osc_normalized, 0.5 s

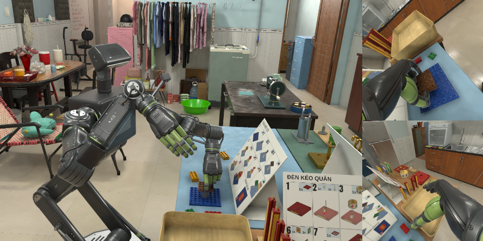R 528 -295 352, 50 41 -76, 64 -77 0, 96, tips 15 -12 123, 21 106 124, 4 106 125, -13 107 122, -28 104 102. L 526 -46 55, -6 0 -100, -35 94 2, 36, tips 15 -12 112, 16 -81 113, 6 -45 63, -10 -43 56, -22 -42 51. Base. Camera 850 -1145 739, -35 88 -33, 92 38 3

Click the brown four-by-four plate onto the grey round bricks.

[0.002, 0.000, -0.001, 0.000, 0.000, 0.000, -1.00, 0.000, 0.000, 0.000, 0.000, 0.000, 0.000, 0.000, 0.000, 0.000, 0.000, 0.000, 0.000, 0.000, 0.000, 0.000, -0.015, 0.007, 0.000, 0.000, 0.000, 0.000, 0.56, 0.000, 0.000, 0.000, 0.000, 0.000, 0.000, 0.000, 0.000, 0.000, 0.000, 0.000, 0.000, 0.000, 0.000, 0.000, 0.000, 0.000, 0.000]
